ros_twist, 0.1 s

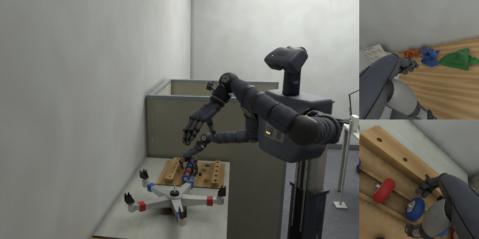R 172 -715 794, 0 0 -100, 83 -56 0, 63, tips 15 8 124, 24 86 126, 6 86 126, -10 40 66, -22 39 60. L 546 95 1280, 0 0 -100, -100 0 0, 96, tips 15 12 123, 21 -106 124, 4 -106 125, -13 -107 122, -28 -104 102. Base. Camera 1134 1150 1672, -42 -87 -26, -90 43 0

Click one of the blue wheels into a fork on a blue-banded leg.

right_twist: {linear: {x: 0.000, y: 0.000, z: 0.000}, angular: {x: 0.00, y: 0.00, z: 0.00}}
right_gripper: {position: 0.057}
right_thumb: {thumb_x: 0.000, thumb_y: 0.050, thumb_z: 0.000}
right_index: {index_x: 0.000, index_y: -0.042, index_z: 0.000}
right_middle: {middle_x: 0.000, middle_y: -0.042, middle_z: 0.000}
right_ring: {ring_x: 0.000, ring_y: 0.000, ring_z: 0.000}
right_little: {little_x: 0.000, little_y: 0.000, little_z: 0.000}
left_twist: {linear: {x: 0.000, y: 0.000, z: 0.000}, angular: {x: 0.00, y: 0.00, z: 0.00}}
left_gripper: {position: 0.096}
left_thumb: {thumb_x: 0.000, thumb_y: 0.000, thumb_z: 0.000}
left_index: {index_x: 0.000, index_y: 0.000, index_z: 0.000}
left_middle: {middle_x: 0.000, middle_y: 0.000, middle_z: 0.000}
left_ring: {ring_x: 0.000, ring_y: 0.000, ring_z: 0.000}
left_little: {little_x: 0.000, little_y: 0.000, little_z: 0.000}
cmd_vel: {linear: {x: 0.000, y: 0.000}, angular: {z: 0.00}}
